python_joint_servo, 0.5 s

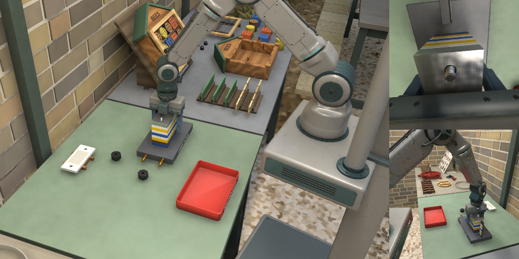R joints -8 45 16 104 -20 34 -67, 536 178 69, -1 0 -100, -97 -23 1, 75. Torso joints 570. Base. Camera -134 1168 944, 40 -70 -60, -85 -52 5
arm.servo_j([-0.141, 0.789, 0.284, 1.813, -0.354, 0.596, -1.165])
arm.gripper.move(0.075)
torso.move(0.570)
base.move(0.000, 0.000, 0.000)

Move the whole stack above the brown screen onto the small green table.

arm.servo_j([-0.143, 0.790, 0.284, 1.812, -0.355, 0.595, -1.164])
arm.gripper.move(0.046)
